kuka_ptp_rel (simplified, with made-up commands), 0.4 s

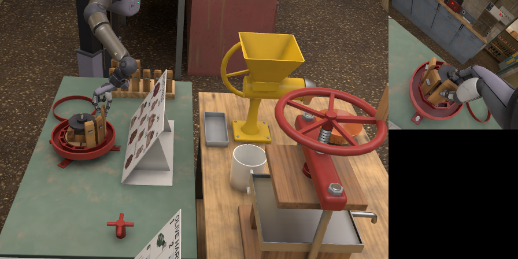R joints 106 64 41 51 -97 -86 142, 399 -628 194, 12 -21 -97, -87 -49 0, 10, tips 13 26 105, 20 49 105, 5 49 105, -8 34 54. Torso joints 827. Base. Camera 1346 -1772 1225, -35 72 -60, 88 47 6

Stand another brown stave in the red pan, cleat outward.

PTP_REL {A1 -1.61, A2 -0.56, A3 -0.05, A4 -0.77, A5 0.91, A6 1.15, A7 0.27}
GRIP(6.7)
